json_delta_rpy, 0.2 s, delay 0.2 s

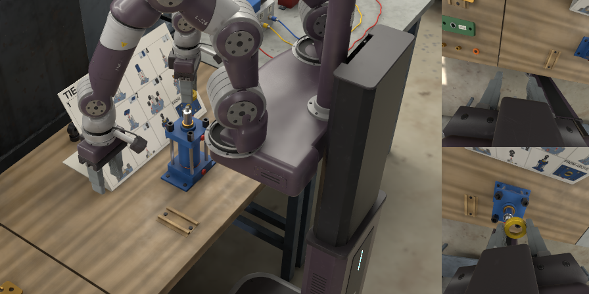R 318 1 261, -1 0 -100, 40 -92 0, 39. L 256 384 303, 0 0 -100, -1 -100 0, 46. Base. Camera -501 1096 1321, 41 -62 -67, -83 -55 0

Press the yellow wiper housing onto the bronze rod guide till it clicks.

{"right": {"grip": 0.31}, "left": {"position": {"x": -0.3, "y": 0.2, "z": 0.0}}, "base": {"forward": -5.7, "left": 24.6, "turn_left": -7.1}}
